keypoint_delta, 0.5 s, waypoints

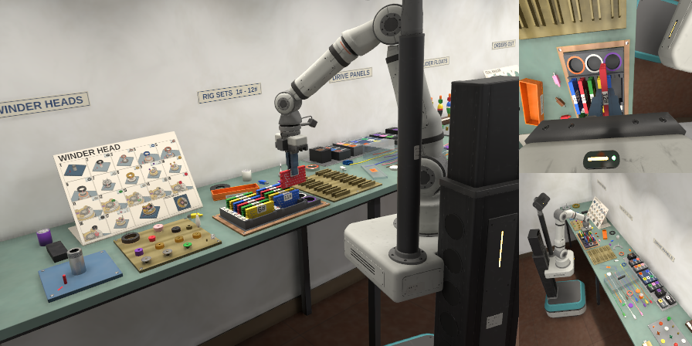R 76 387 1295, 0 100 1, 56 1 -83, 9. Base. Camera 509, -2 28 96, 100 8 0

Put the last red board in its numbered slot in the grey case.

R486534451504500492494500506
